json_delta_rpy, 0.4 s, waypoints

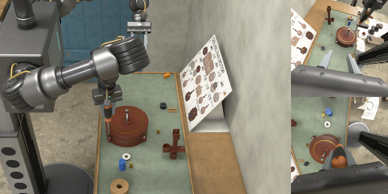R 328 -93 213, -1 0 -100, -96 -28 1, 33. L 461 244 289, 1 -71 -71, -100 -1 0, 46. Base. Camera 405 -1148 1294, 5 73 -69, 100 -4 4

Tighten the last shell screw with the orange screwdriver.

{"right": {"position": {"x": 1.2, "y": 0.3, "z": 2.4}, "rotation": {"roll": 0.8, "pitch": -0.3, "yaw": -14.4}, "grip": 0.00}, "left": {"position": {"x": 1.2, "y": -0.7, "z": 0.4}, "rotation": {"roll": 0.0, "pitch": 0.1, "yaw": -0.3}}}
